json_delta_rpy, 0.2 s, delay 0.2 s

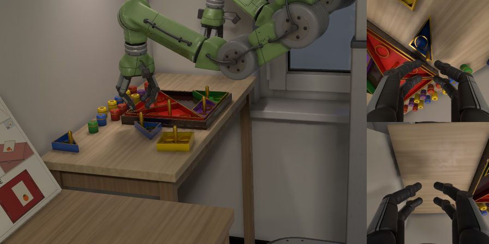R 444 -336 853, 17 0 -98, 0 100 0, 24, tips 18 -20 146, 18 20 146, -18 20 146, -18 -20 146. L 504 115 819, 11 -13 -98, 77 64 0, 24, tips 18 20 147, 18 -20 147, -18 -20 147, -18 20 147. Base. Camera -202 1566 1340, 35 -87 -34, -94 -35 -6

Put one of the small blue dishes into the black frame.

{"left": {"position": {"x": 0.0, "y": 0.2, "z": -13.3}, "grip": 0.09, "thumb": {"thumb_x": 0.0, "thumb_y": -0.3, "thumb_z": -0.2}, "index": {"index_x": 0.0, "index_y": 0.3, "index_z": -0.1}, "middle": {"middle_x": 0.0, "middle_y": 1.3, "middle_z": -0.1}, "ring": {"ring_x": 0.0, "ring_y": -1.3, "ring_z": -0.1}}}
